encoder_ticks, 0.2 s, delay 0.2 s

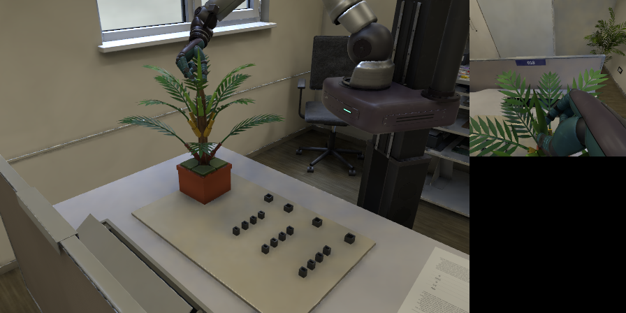R joints 54 44 17 85 42 70 -65, 501 -176 395, -22 61 -76, 95 31 -2, 7, tips 15 31 124, 16 60 126, 7 45 62, -11 43 56, -22 42 51. Torso joints 824. Base. Camera 666 879 673, -22 -86 -45, -97 25 -1
2664,2544,2247,3014,2523,2840,1306,7,15,31,124,16,60,126,7,45,62,-11,43,56,-22,42,51,824,0,0,2048

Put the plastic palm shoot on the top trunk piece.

2664,2543,2247,3013,2522,2841,1307,14,15,27,124,15,68,126,6,44,70,-10,41,63,-22,39,55,824,0,0,2048
